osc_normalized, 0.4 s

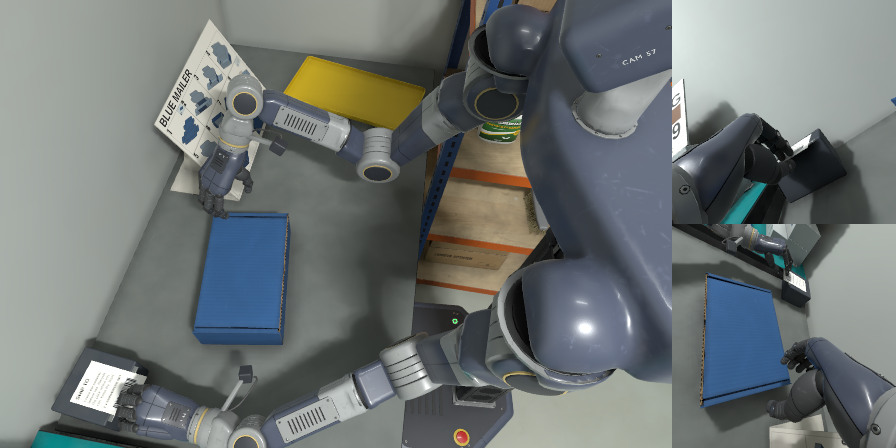R 552 -148 947, -6 -9 -99, 56 82 -10, 59, tips 15 10 124, 21 84 125, 4 84 125, -13 85 121, -28 87 110. L 671 250 880, 81 -14 -57, -56 10 -82, 4, tips 15 -35 125, 21 -53 126, 4 -54 126, -13 -52 122, -27 -54 109. Base. Camera 302 390 1760, 3 -52 -85, -100 -8 1

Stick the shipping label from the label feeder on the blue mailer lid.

[0.000, 0.000, 0.000, 0.000, 0.000, 0.000, -0.24, 0.000, 0.000, 0.000, 0.000, 0.000, 0.000, 0.000, 0.000, 0.000, 0.000, 0.000, 0.000, 0.000, 0.000, 0.000, 0.000, 0.000, 0.000, 0.000, 0.000, 0.000, 1.00, 0.013, -0.089, -0.038, -0.006, 0.044, -0.024, 0.005, 0.020, -0.017, 0.003, 0.024, -0.005, -0.001, 0.031, 0.002, 0.000, 0.000, 0.000]
